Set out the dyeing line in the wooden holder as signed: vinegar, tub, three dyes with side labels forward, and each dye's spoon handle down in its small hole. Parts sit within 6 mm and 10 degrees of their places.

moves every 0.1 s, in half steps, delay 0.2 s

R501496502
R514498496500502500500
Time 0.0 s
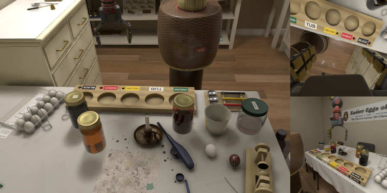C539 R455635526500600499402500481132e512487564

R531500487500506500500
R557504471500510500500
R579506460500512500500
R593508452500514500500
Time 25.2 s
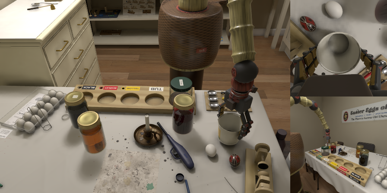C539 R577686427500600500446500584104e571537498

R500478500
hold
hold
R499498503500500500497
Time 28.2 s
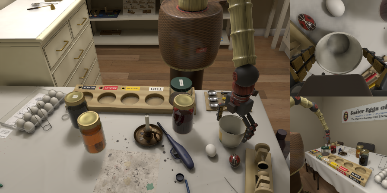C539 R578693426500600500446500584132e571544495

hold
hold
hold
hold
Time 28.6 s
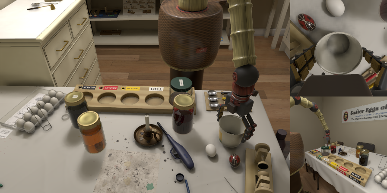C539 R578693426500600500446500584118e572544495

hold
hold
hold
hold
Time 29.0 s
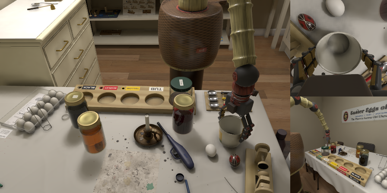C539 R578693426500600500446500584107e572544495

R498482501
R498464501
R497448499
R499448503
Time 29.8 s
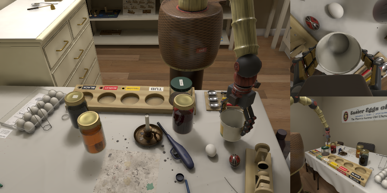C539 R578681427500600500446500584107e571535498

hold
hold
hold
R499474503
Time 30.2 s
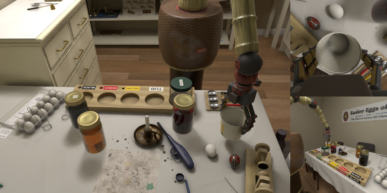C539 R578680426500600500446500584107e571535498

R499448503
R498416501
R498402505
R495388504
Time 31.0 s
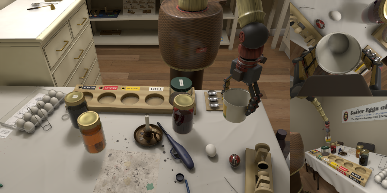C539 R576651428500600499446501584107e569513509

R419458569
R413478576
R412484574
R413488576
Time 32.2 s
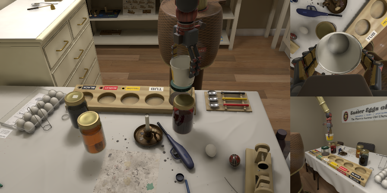C539 R527638471501600499446501584107e545490537

R413492576
R416504575
R423522570
R440548554
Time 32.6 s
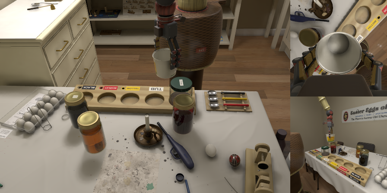C539 R510637486501600499446501584107e537487546

R460570539
R481586521
R493592509
R499594503500500500500
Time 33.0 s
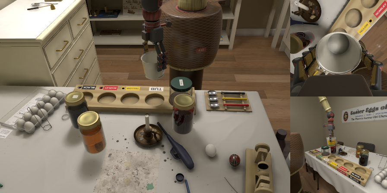C539 R500650494501600500446500584107e529493542

R502592504
R501590502
R503584503
R503568503
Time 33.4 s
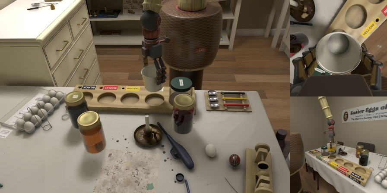C539 R500669494501600501446500584107e523506533

R503546501
R503524503
R501506502
R501496502
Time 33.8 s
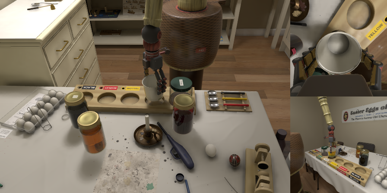C539 R500680494501600501446500584107e520514528

hold
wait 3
R503496501
hold
R503496501
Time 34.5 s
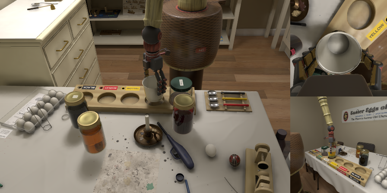C539 R500680494500600500446500584107e520514528

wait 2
R501508502
R499520503
R500528504
R499526503
R501524502
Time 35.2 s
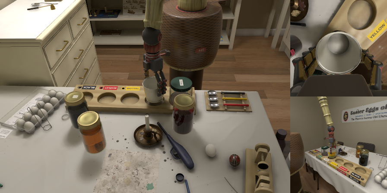C539 R500683494501600500446500584107e519517526

R501524502
R503524503
R503520503
R502512504
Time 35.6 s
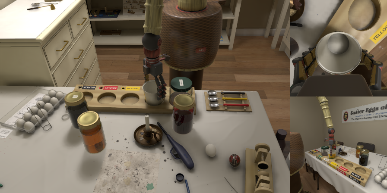C539 R500689494501600500446500584107e518522524

hold
hold
hold
R501496502500500500525
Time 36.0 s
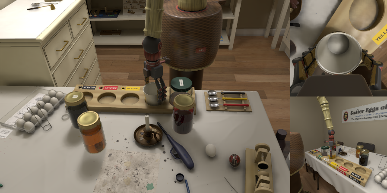C539 R500691494501600500446500584107e517524523

hold
hold
hold
hold
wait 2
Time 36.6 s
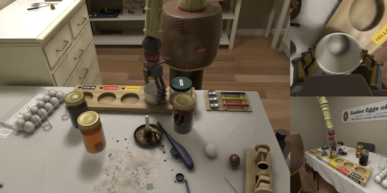C539 R500691494501600500446500584115e517524523

hold
hold
hold
R501486502
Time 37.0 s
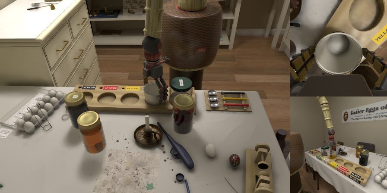C539 R500691494501600500446500584132e517524523

R501468502
R502442499
R503420501
R508404492
R516400480
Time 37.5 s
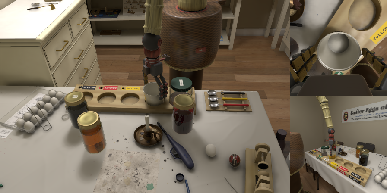C539 R500684494500600500446500584132e520516527

R527408460500492500485
R539426442500478500500
R547444426500468500500
R554460418502466499500
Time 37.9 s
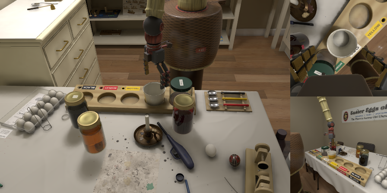C539 R503665489500600499443501582132e528503532

R557470415500468500500
R557474415499470498500
R557476415497470499500
R557476415497472499500
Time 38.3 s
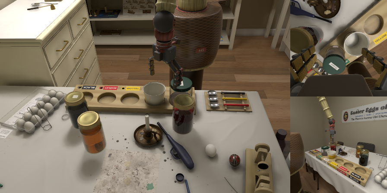C539 R514658472499600501426499567132e536503526

R555482420497474499500
R548490430499476498500
R536502448499478498500
R523512468498486501500
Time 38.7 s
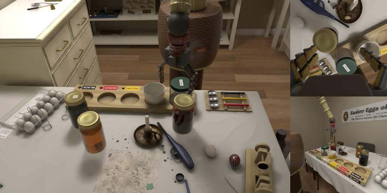C539 R525655455500600500414500552117e543506519

R512514486498494501500
hold
hold
hold
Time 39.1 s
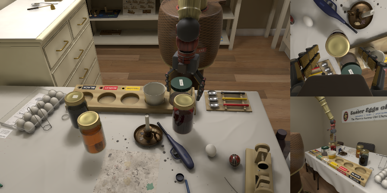C539 R529657448500600500410499544117e544509516

hold
R503516503499498498500
R505538502
R505566502
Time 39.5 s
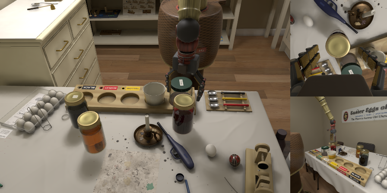C539 R529657448500600500410500544117e544510516

R504576500
R504582505
R502576504
R502562504
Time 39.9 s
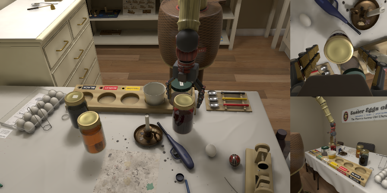C539 R530671448501600500410500543117e543520510

R502542504
R502518504
R502504504
hold
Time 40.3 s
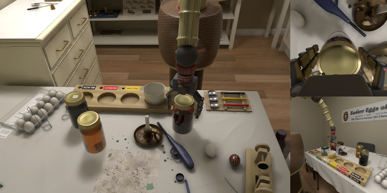C539 R530683448501600500410500543117e542527506

R501496502500500500463
hold
hold
hold
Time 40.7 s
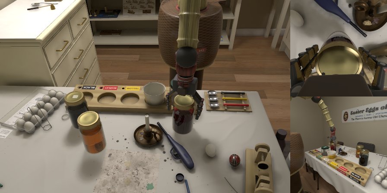C539 R530683448501600500410500543117e542528506

hold
hold
hold
hold
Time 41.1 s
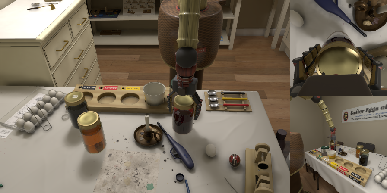C539 R530683448501600500410500543097e542527506

hold
hold
R503494501
R501480502
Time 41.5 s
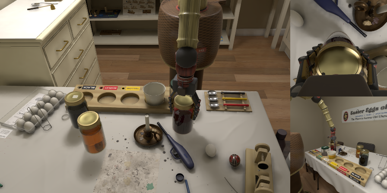C539 R530683448501600500410500543092e542527506

R501464502
R500444500498500501500
R501438502
R502438504
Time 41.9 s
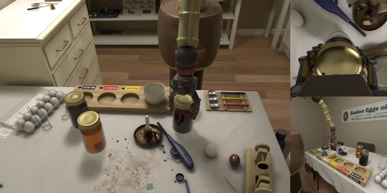C539 R530680448501600500410500543092e542524508

R503452501
R502470499
hold
hold
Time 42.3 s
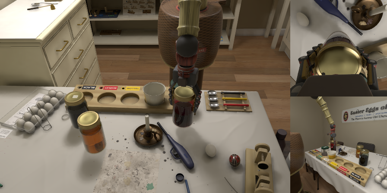C539 R530671448500600500410501543092e543518511

R501490502
hold
hold
hold
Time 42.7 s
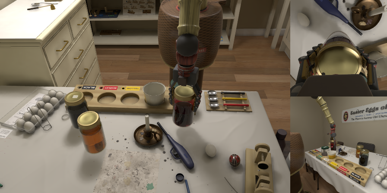C539 R530671448500600500410500543092e543518511

hold
hold
R501468502
R500440504
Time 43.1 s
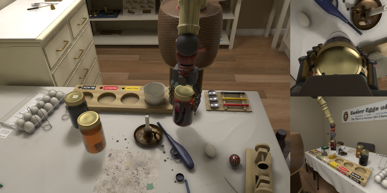C539 R530671448500600500410500543092e543518511

R490408507
R477398518
R451408532500506500500
R426428545500510500500
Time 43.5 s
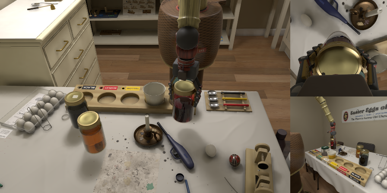C539 R529660449500600500410500543092e543508517

R406458555500512500500
R401478557500512500500
R399494560503514501500
R399494560503514501500
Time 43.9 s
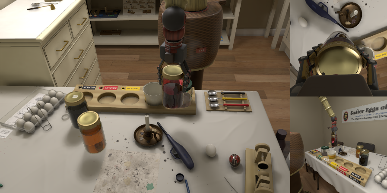C539 R513648458501600499413501549092e535501526

R398494563501512502500
R398494563501512502500
R399494565501512502500
R398496563500512500500
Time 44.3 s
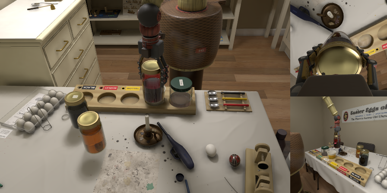C539 R493649469501600500417501556092e524501532

R398494561500512500500
R398494561501512502500
R398494561501512502500
R400496562501512502500
